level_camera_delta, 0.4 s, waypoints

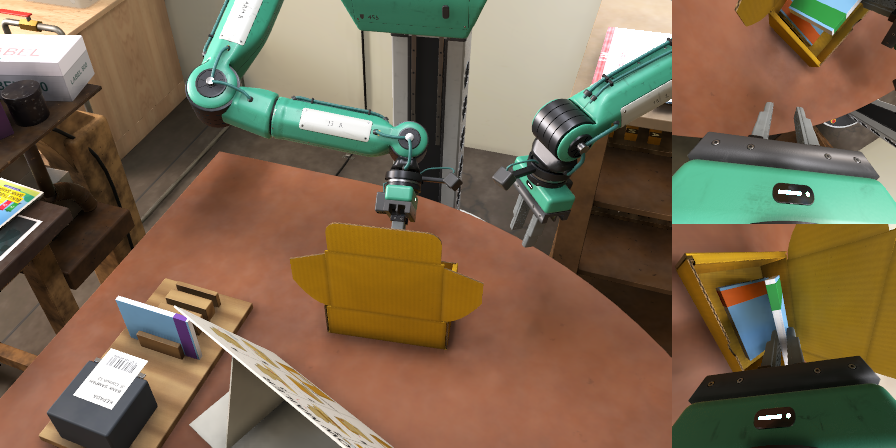R 46 887 890, -17 64 -75, -14 -77 -63, 10. L 259 810 859, -16 99 3, -29 -8 95, 32. Base. Camera 1011, -5 67 74, 100 7 0

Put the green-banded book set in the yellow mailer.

R494541487510500498515 L499500500500500500500 B500500500
